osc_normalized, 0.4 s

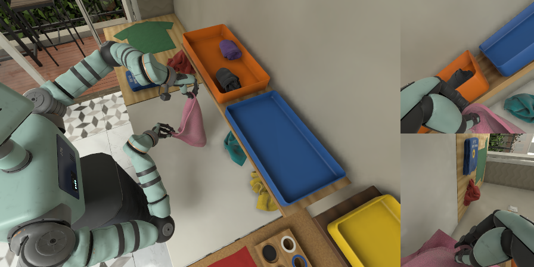R 460 71 992, 77 -9 -64, 12 99 0, 0, tips 10 32 105, 19 42 106, 4 42 106. L 566 77 1179, 19 -8 -98, -97 -19 -17, 0, tips 15 -36 103, 14 -49 105, 4 -43 103. Base. Camera 405 -358 1696, 21 46 -86, 92 -39 1

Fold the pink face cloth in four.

[-0.114, 0.004, 0.101, 0.013, 0.185, 0.003, 1.00, 0.000, 0.000, 0.000, 0.000, 0.000, 0.000, 0.000, 0.000, 0.000, 0.004, 0.000, -0.067, 0.032, 0.058, -0.415, 1.00, 0.000, 0.000, 0.000, 0.000, 0.000, 0.000, 0.000, 0.000, 0.000, 0.000, 0.000, 0.000]
